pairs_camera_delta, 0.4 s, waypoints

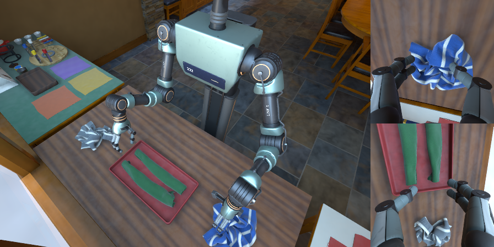R -300 109 924, 0 85 53, -60 42 -68, 60, tips 0 -39 146, 12 38 147, -12 38 147. L 155 386 755, -13 71 69, 61 -49 62, 69, tips 0 44 145, 12 -42 147, -12 -42 147. Base. Camera 1724, 0 -62 -78

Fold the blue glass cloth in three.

R: position x=+0 y=+0 z=+0 grip=+1 thumb thumb_x=+0 thumb_y=+0 thumb_z=+0 index index_x=+0 index_y=+0 index_z=+0 middle middle_x=+0 middle_y=+0 middle_z=+0 | L: position x=+16 y=+9 z=-4 rotation rx=-0.6 ry=+0.5 rz=-0.6 grip=+1 index index_x=+0 index_y=-1 index_z=+0 middle middle_x=+0 middle_y=-1 middle_z=+0 | base forward=+0 left=+0 turn_left=+0.0
